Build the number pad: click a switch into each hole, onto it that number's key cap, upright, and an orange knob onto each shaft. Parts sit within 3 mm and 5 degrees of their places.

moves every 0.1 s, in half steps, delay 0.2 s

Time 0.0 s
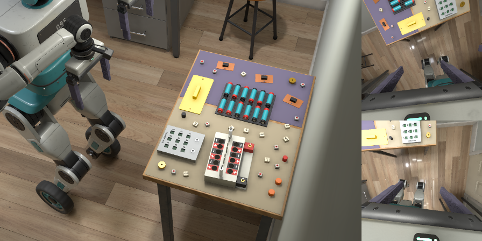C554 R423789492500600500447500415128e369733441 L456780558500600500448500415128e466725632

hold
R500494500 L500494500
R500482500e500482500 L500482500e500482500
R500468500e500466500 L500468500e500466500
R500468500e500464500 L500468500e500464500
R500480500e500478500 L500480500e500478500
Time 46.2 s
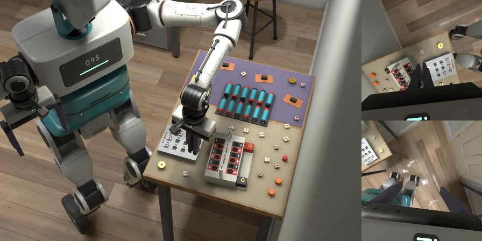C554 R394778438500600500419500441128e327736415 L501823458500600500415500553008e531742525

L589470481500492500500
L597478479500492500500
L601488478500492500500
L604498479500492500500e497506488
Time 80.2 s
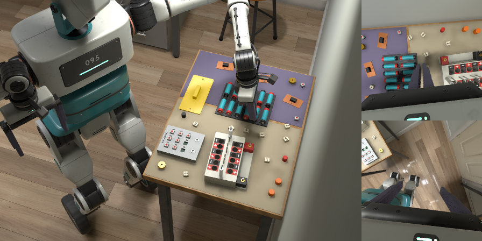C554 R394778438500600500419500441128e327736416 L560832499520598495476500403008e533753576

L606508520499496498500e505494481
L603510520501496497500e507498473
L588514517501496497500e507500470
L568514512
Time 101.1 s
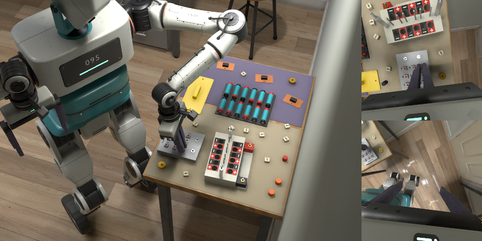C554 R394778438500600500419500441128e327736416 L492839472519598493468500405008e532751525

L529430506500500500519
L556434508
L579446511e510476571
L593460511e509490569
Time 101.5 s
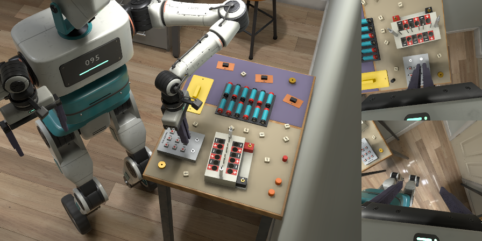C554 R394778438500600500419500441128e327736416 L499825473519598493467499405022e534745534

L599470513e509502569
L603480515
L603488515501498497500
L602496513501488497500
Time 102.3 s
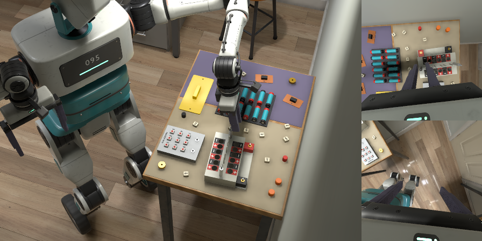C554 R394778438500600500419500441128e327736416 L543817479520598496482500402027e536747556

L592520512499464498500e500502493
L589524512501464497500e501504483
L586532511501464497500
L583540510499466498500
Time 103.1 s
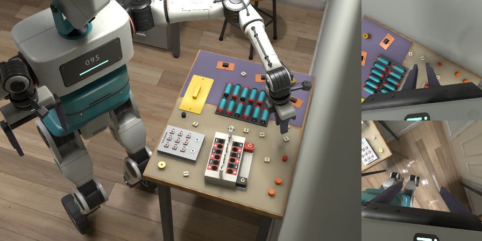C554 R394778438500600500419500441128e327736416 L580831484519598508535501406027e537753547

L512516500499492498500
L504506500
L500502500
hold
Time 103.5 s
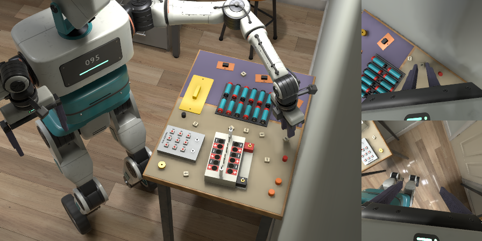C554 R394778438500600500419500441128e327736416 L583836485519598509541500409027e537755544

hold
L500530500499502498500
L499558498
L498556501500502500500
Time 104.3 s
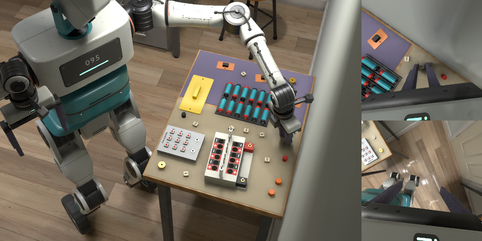C554 R394778438500600500419500441128e327736416 L583847485520598509540500408027e537759543

hold
L500500500500500500473
hold
hold
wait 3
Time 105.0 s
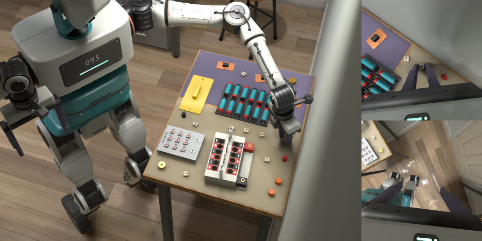C554 R394778438500600500419500441128e327736416 L583847485520598508540500408021e537759543

hold
hold
L500478500
L497456502500504500500
L477448516500522500500
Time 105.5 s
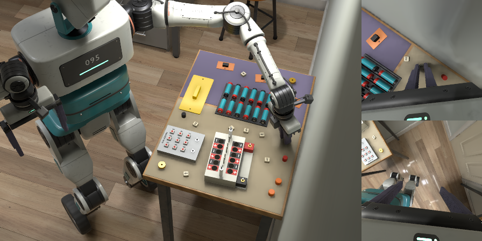C554 R394778438500600500419500441128e327736416 L583845485520598508540500408017e537758544

L456450531500544500500
L433456540501558502500
L415466542501566502500
L404474539501568502500
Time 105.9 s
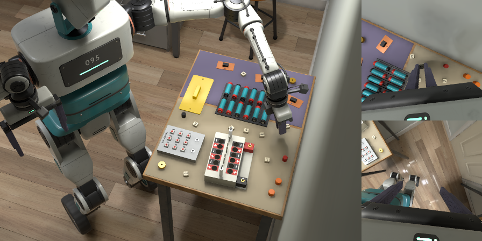C554 R394778438500600500419500441128e327736416 L574835490522597502512499401017e537754559

L398478532502568503500
L394482522502570503500
L390486515502570503500
L388490505503572501500
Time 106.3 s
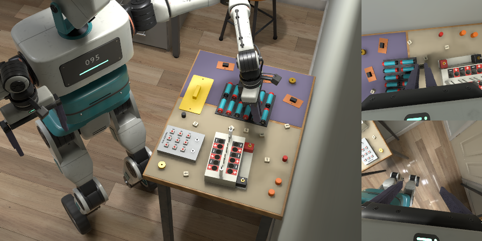C554 R394778438500600500419500441128e327736416 L552829497520597491460500408017e533756578

L386492494501572502500
L387494484502572503500e500490493
L389496476502572503500
L391498467501572502500
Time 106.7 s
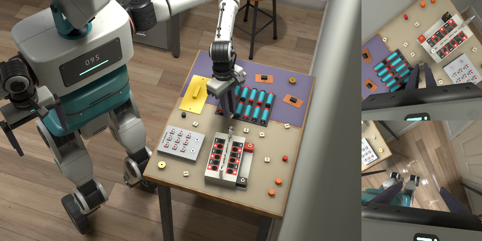C554 R394778438500600500419500441128e327736416 L527827496513598483418500443017e531756582

L391502463501572502500
L394504456501572502500e520478425
L399506453501570502500e517474412
L415508460499558503500e509482418
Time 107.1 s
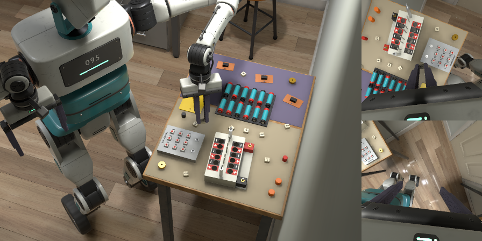C554 R394778438500600500419500441128e327736416 L504827488502598480400501495017e535752569

L435510469498544501500
L459508483498528501500
L479506492500516500500
L492504498
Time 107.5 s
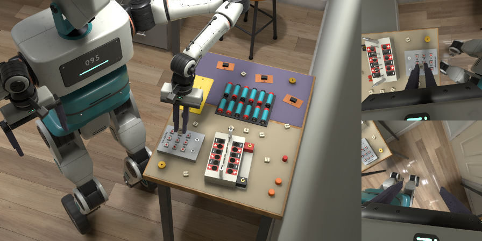C554 R394778438500600500419500441128e327736416 L489829481495598480404501530017e537749554

hold
hold
hold
hold
L500520500
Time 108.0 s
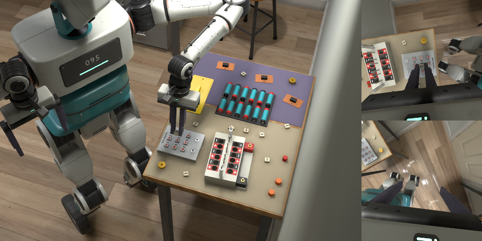C554 R394778438500600500419500441128e327736416 L488829481494598481405501532017e537749552

L501540502
L501540502
L500530500
L500522500
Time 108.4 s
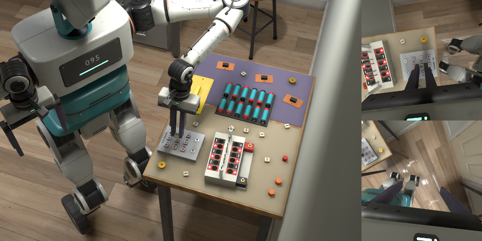C554 R394778438500600500419500441128e327736416 L488836481494598481405500532017e537752552

L500518500
L500518500
L500518500
L500522500
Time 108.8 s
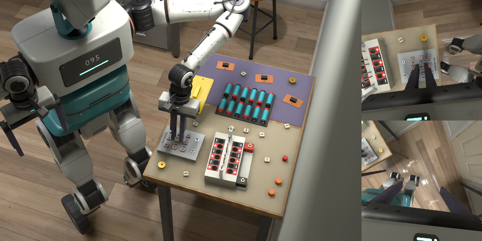C554 R394778438500600500419500441128e327736416 L488840481494598481405501532017e537755551

L500532500501502502500
hold
L500518500501500502500
hold
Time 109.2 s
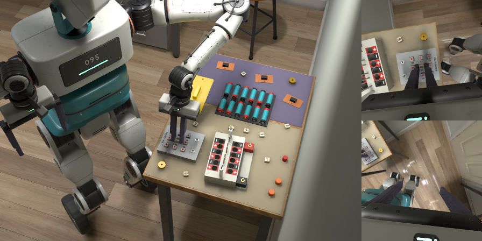C554 R394778438500600500419500441128e327736416 L488842481493598481406500533017e537756551

hold
L500512500
L500508500
L500502500e500496500
L500498500e499492498
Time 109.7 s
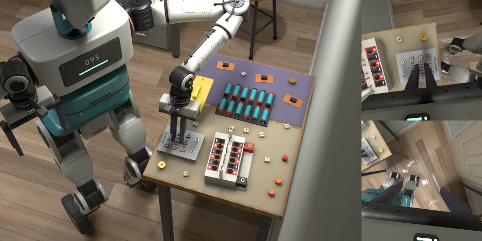C554 R394778438500600500419500441128e327736416 L488842481493598481406500533017e537756551

hold
hold
hold
hold
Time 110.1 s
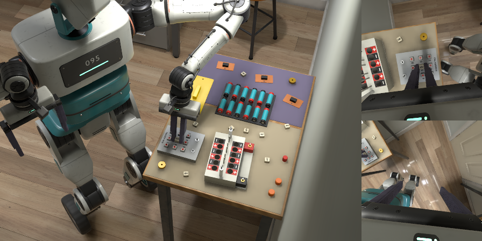C554 R394778438500600500419500441128e327736416 L488842481493598481405500533017e537755550

L500498500500500500510
L500498500500500500503
hold
hold
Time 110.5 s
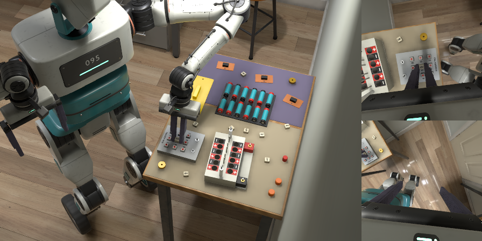C554 R394778438500600500419500441128e327736416 L488842481493598481405500532017e537755550

hold
hold
L500500500
hold
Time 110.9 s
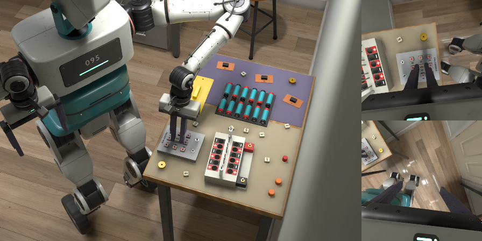C554 R394778438500600500419500441128e327736416 L488842481493598481405500533020e537755551

hold
L500478500
L504458502
L515456521502502499500
L529464541503504498507
L537478545511512495500
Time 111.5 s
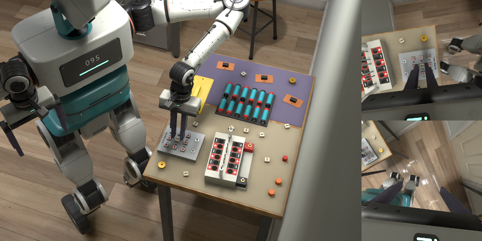C554 R394778438500600500419500441128e327736416 L489835483494598481406500533020e537752555

L535492547519522493500
L533502543523526491500
L536506544520524490500e499492505
L536514544514516492500e497500518
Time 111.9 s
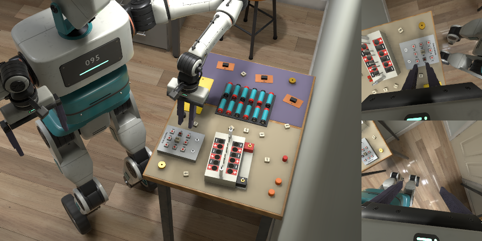C554 R394778438500600500419500441128e327736416 L497832493496600493411500546027e536752562

L532520541e494510536
L520518530503502498500e496512533
L511512514
hold
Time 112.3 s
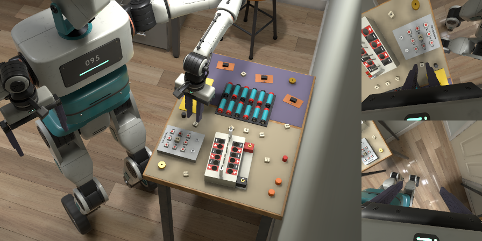C554 R394778438500600500419500441128e327736416 L503835502499600500415500553027e535753568

L501502502
hold
L500500500
L500504500
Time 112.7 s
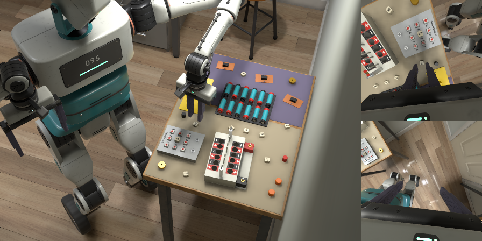C554 R394778438500600500419500441128e327736416 L504836502500600500415500553027e535753569

L500528500
L500552500498498501500
L500552500
L500536500
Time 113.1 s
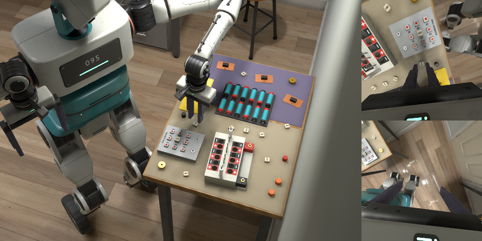C554 R394778438500600500419500441128e327736416 L504842502500600500415500552027e536755568

L500520500
L500508500
hold
L500500500
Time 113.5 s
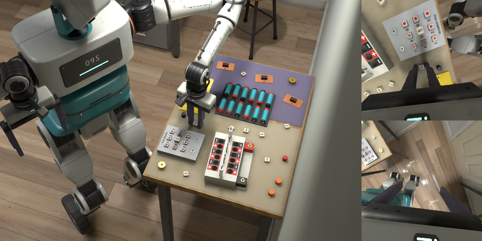C554 R394778438500600500419500441128e327736416 L504848502500600500415500552027e536757567

L500500500500500500473
hold
hold
hold
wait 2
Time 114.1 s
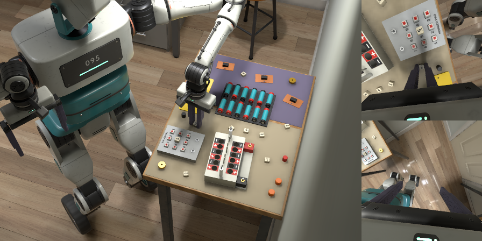C554 R394778438500600500419500441128e327736416 L504848502499600500415500552017e536757567

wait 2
L500480500
L499458498500496500500
L491454494502472499500
L486460488502444499500e503478482
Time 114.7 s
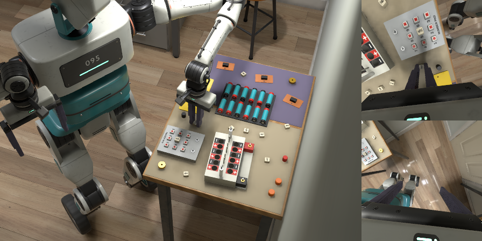C554 R394778438500600500419500441128e327736416 L504843502500600499414500551017e536756568

L476466480500428500500e504476467
L469468472500420500500e505478455
L465470470500416500500e504480449
L464472468499416503500e501480451
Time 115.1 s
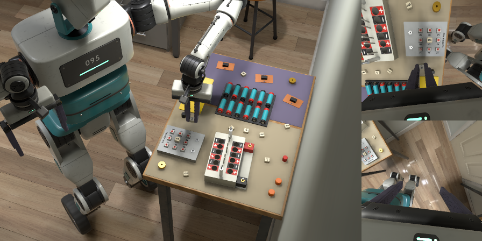C554 R394778438500600500419500441128e327736416 L499835498501600500400501503017e536751561

L463476466499416503500e497478445
L462480464500414500500
L459486464500414500500
L459490464498418501500
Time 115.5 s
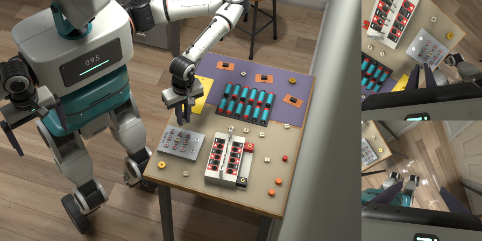C554 R394778438500600500419500441128e327736416 L491829490501600500419501442017e536746548

L466498471498430501500
L475506478498446501500
L486508485498464501500
L493506492498480501500e495494489
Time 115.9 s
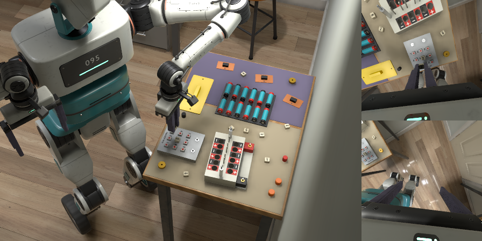C554 R394778438500600500419500441128e327736416 L483829484501600500459500409017e534745536

L496504498
hold
hold
hold
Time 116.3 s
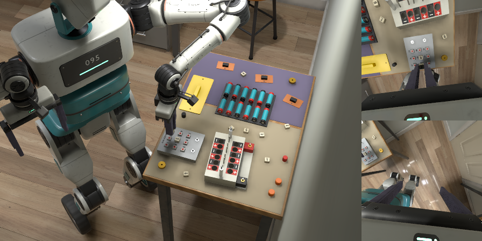C554 R394778438500600500419500441128e327736416 L482830483500600499467499405017e534744535

L492522502
L487540506
L490540503
L496532500
L500524500
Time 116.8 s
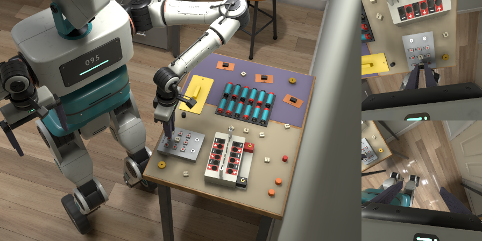C554 R394778438500600500419500441128e327736416 L481835484500600500467500405017e534747532

L500518500
L500516500
L500518500
L500522500
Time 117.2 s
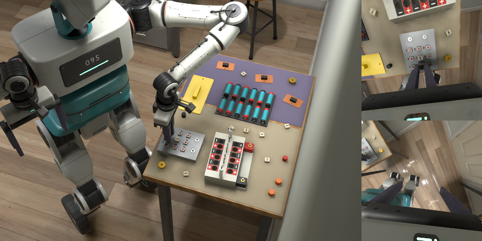C554 R394778438500600500419500441128e327736416 L480840484500600499467500406017e534750531

L500528500
L501530502
L501530502502498503500
hold
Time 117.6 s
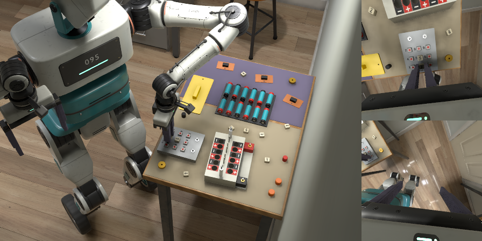C554 R394778438500600500419500441128e327736416 L480841484501600499467499406017e534750531

hold
L500518500
L500508500
L500502500
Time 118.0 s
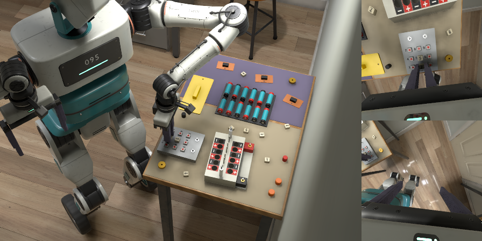C554 R394778438500600500419500441128e327736416 L480841484500600499468500405017e534751531

L500498500500500500500
hold
hold
L500498500500500500510
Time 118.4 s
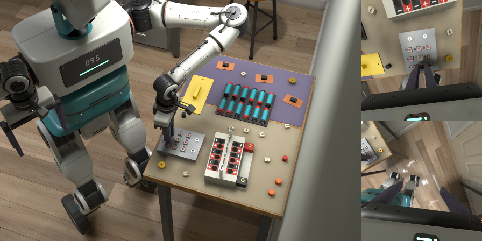C554 R394778438500600500419500441128e327736416 L480841484500600500468500405017e534751531

L500498500500500500503
hold
hold
hold
hold
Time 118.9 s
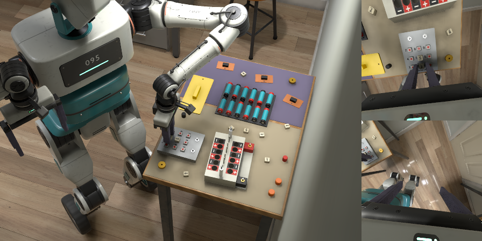C554 R394778438500600500419500441128e327736416 L480841484500600500468500405020e534751531

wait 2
L500478500
L505458504e500472516
L524460525500496500500
L549472545500492500507
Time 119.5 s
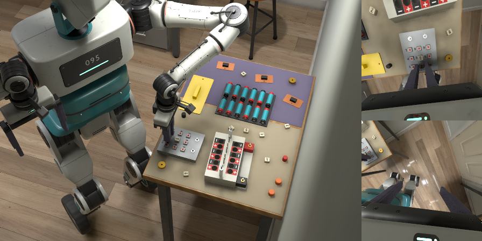C554 R394778438500600500419500441128e327736416 L481838484500600500468500405020e534748533

L571484555500490500500
L585490556500488500500
L594494548502488499500
L600496538502488499500
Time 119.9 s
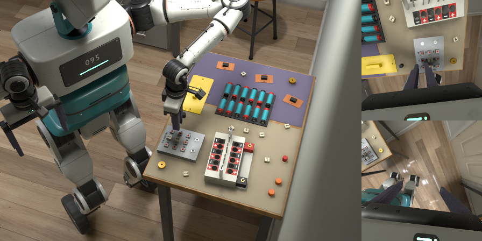C554 R394778438500600500419500441128e327736416 L493832493500600499474499404026e537749557

L604498526502488499500
L609500514502488499500
L610504501502488499500e494500520
L609506490502488499500
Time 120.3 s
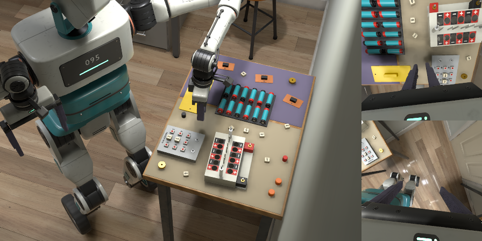C554 R394778438500600500419500441128e327736416 L515831501499600499483499402027e534754574

L607504480501488497500
L605508472501490497500
L602510464499490498500
L596512458499488498500
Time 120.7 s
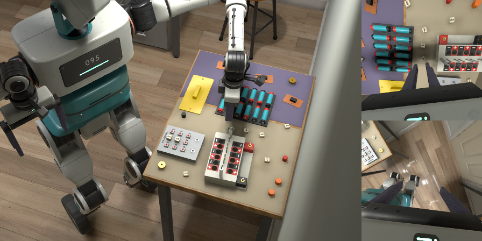C554 R394778438500600500419500441128e327736416 L539832499499600500492500400027e535753571

L580514463501490497500
L562514472501492497500
L541510482
L523508491498498497500
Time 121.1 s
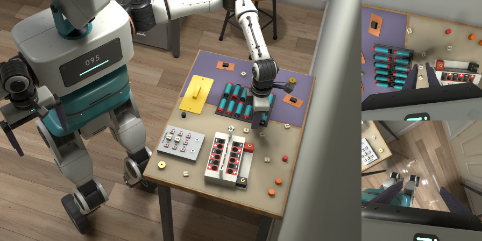C554 R394778438500600500419500441128e327736416 L558835491499600501499501400027e537753560

L510504497
hold
hold
L499528498500498500500e500500493
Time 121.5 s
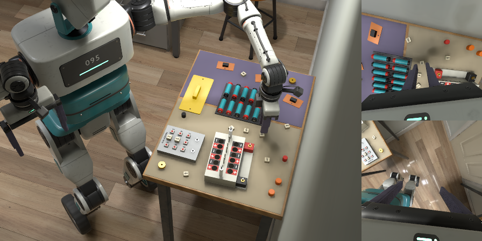C554 R394778438500600500419500441128e327736416 L562836490500600500501500400027e537754559

L501554497
L502552499
L500538500
L500522500
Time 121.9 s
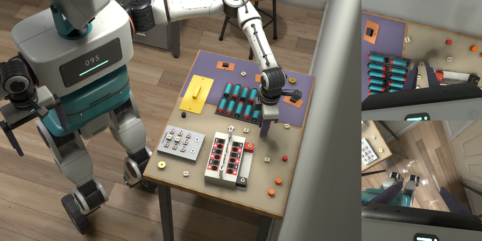C554 R394778438500600500419500441128e327736416 L562844489500600500502500400027e537755557

L500508500
L500502500
L500500500500500500473
hold
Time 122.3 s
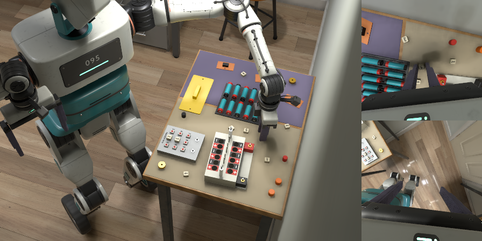C554 R394778438500600500419500441128e327736416 L563848489500600500502500400027e537756556

hold
hold
hold
hold
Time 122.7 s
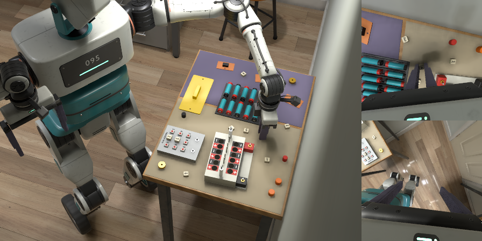C554 R394778438500600500419500441128e327736416 L563848489500600500502500400017e537756556

L500480500
L497458502500504500500
L481456504500528500500
L466464506500556500500
L451472508500574500500e497490525
